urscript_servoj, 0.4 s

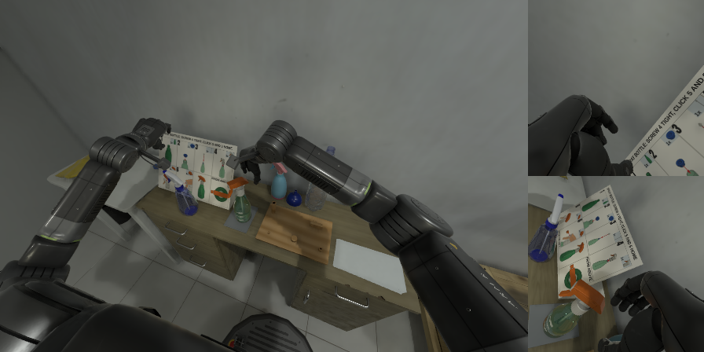R joints 74 -4 -68 82 49 -74 28, 468 196 289, 6 3 -100, 64 77 6, 46, tips 15 16 124, 21 77 125, 4 77 125, -13 78 122, -28 80 109. L joints 0 56 21 113 29 -47 6, 497 531 350, 58 41 -71, -80 11 -59, 25, tips 15 -19 124, 14 -76 125, 7 -43 74, -10 -40 66, -22 -39 59. Torso joints 343. Base. Head 17 43. Camera 76 29 689, 69 22 -69, 30 -95 0
servoj([1.2864, -0.0669, -1.1924, 1.4324, 0.8479, -1.2831, 0.4860]) # right
rq_move(133) # right
set_thumb([0.015, 0.016, 0.124]) # right
set_index([0.021, 0.077, 0.125]) # right
set_middle([0.004, 0.077, 0.125]) # right
set_ring([-0.013, 0.078, 0.122]) # right
set_little([-0.028, 0.080, 0.109]) # right
servoj([-0.0053, 0.9726, 0.3734, 1.9770, 0.5006, -0.8239, 0.1120]) # left
rq_move(189) # left
set_thumb([0.015, -0.019, 0.124]) # left
set_index([0.014, -0.076, 0.125]) # left
set_middle([0.007, -0.043, 0.074]) # left
set_ring([-0.010, -0.040, 0.066]) # left
set_little([-0.022, -0.039, 0.059]) # left
set_torso([0.343])
set_base([0.000, 0.000, 0.0000])
set_head([0.3017, 0.7489])

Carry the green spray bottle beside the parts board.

servoj([1.4596, -0.2592, -1.3831, 1.0814, 1.1245, -1.0892, 0.3928]) # right
set_middle([0.004, 0.076, 0.125]) # right
set_little([-0.028, 0.081, 0.109]) # right
servoj([-0.0210, 0.9786, 0.3840, 1.9653, 0.5173, -0.8081, 0.0983]) # left
set_index([0.013, -0.075, 0.125]) # left
set_ring([-0.010, -0.040, 0.067]) # left
set_little([-0.021, -0.039, 0.060]) # left
set_base([0.000, 0.000, 0.0002])
